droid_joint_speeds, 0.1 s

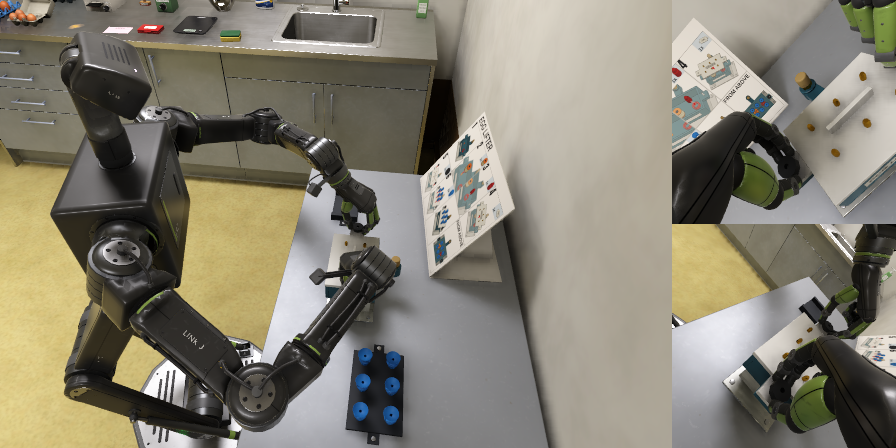R joints 69 46 -66 96 104 -74 -49, 462 -141 119, -1 0 -100, -4 100 0, 19, tips 14 29 124, 24 63 126, 6 64 125, -10 40 64, -21 39 58. L joints 66 32 -66 105 50 -76 38, 519 57 118, 0 0 -100, -88 47 0, 22, tips 17 -28 124, 24 -66 126, 6 -65 126, -10 -40 64, -21 -39 58. Torso joints 451. Base. Camera 330 -749 938, 11 70 -70, 99 -15 1

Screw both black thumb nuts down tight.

[-0.06, 0.35, -0.10, 0.76, -0.94, 0.69, 1.97, 0.96, 0.000, 0.000, 0.000, 0.000, 0.000, 0.000, 0.000, 0.000, 0.000, 0.000, -0.001, -0.012, 0.001, 0.000, -0.012, 0.05, 0.10, 0.05, -0.44, 1.18, 0.52, -2.06, 0.92, 0.000, 0.000, 0.000, 0.000, 0.000, 0.000, 0.000, 0.000, 0.000, 0.000, 0.000, -0.012, 0.001, 0.000, -0.012, 0.000, 0.000, 0.000, 0.00]
